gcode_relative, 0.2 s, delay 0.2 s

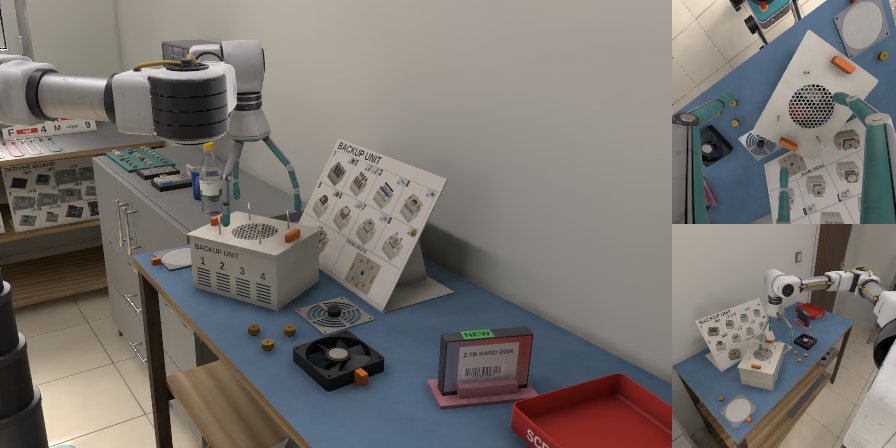R 512 -196 1026, 3 1 -100, 88 47 3, 164, tips 0 -89 199, 76 44 200, -77 44 200. Base. Camera -35 -1371 1463, 50 79 -35, 85 -53 1

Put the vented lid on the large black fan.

G91 G1 X0.0 Y3.8 Z-12.2 A0.0 B0.0 C0.0 S164.7
